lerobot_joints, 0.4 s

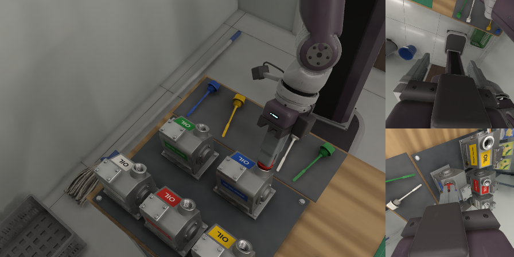R joints -30 72 -10 90 97 -18 -146, 569 28 135, 49 -8 -87, 84 -24 50, 4. L joints -9 -6 6 125 0 56 9, 316 152 435, 0 0 -100, 0 -100 0, 94. Torso joints 905. Camera 901 136 771, -42 -35 -84, -52 85 -10
{"right_j1.pos": -30.4, "right_j2.pos": 72.5, "right_j3.pos": -9.5, "right_j4.pos": 90.5, "right_j5.pos": 97.1, "right_j6.pos": -18.5, "right_j7.pos": -146.3, "right_grip.pos": 4, "left_j1.pos": -8.5, "left_j2.pos": -6.3, "left_j3.pos": 5.6, "left_j4.pos": 125.1, "left_j5.pos": 0.0, "left_j6.pos": 55.6, "left_j7.pos": 8.5, "left_grip.pos": 100, "t1.pos": 905.4}

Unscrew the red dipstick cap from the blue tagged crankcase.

{"right_j1.pos": -30.4, "right_j2.pos": 72.5, "right_j3.pos": -9.6, "right_j4.pos": 90.4, "right_j5.pos": 97.1, "right_j6.pos": -18.6, "right_j7.pos": -163.2, "right_grip.pos": 37, "left_j1.pos": -8.5, "left_j2.pos": -6.5, "left_j3.pos": 5.6, "left_j4.pos": 125.2, "left_j5.pos": 0.0, "left_j6.pos": 55.6, "left_j7.pos": 8.5, "left_grip.pos": 100, "t1.pos": 905.4}
